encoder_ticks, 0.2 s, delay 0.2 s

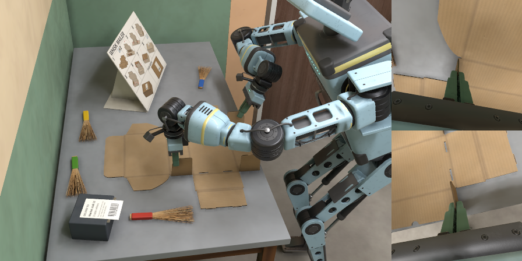R joints 92 36 -90 141 -143 100 -83, 378 -113 67, 46 3 -89, 5 -100 -1, 2. L joints 102 16 -69 54 69 -95 37, 643 160 67, -5 -1 -100, 4 -100 0, 2. Torso joints 384. Base. Camera 691 1309 1062, -8 -80 -60, -100 8 2
3097,2461,1029,3651,420,3186,1098,2,3206,2225,1262,2660,2837,965,2468,2,384,0,0,2048

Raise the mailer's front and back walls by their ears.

3132,2457,1105,3564,627,3161,1024,4,3181,2341,1233,2945,2763,1029,2626,4,383,0,0,2048
